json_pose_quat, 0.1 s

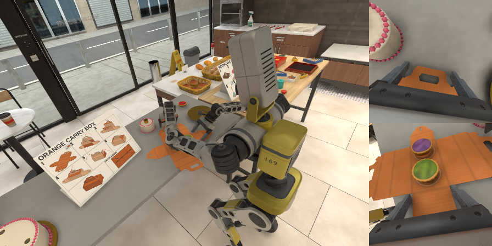R 415 -16 17, 26 65 -71, 93 -35 2, 99. L 658 16 23, 41 -15 -90, -35 -94 0, 103. Base. Camera -196 607 781, 60 -53 -60, -71 -70 -10
{"right": {"position": [0.415, -0.016, 0.017], "rotation": [0.208, -0.758, -0.529, -0.319], "gripper": 0.099}, "left": {"position": [0.658, 0.016, 0.023], "rotation": [0.038, 0.959, -0.173, 0.222], "gripper": 0.103}, "base": [0.000, 0.000, 0.000]}

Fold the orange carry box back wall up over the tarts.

{"right": {"position": [0.414, -0.016, 0.019], "rotation": [0.192, -0.752, -0.537, -0.330], "gripper": 0.094}, "left": {"position": [0.658, 0.017, 0.021]}}
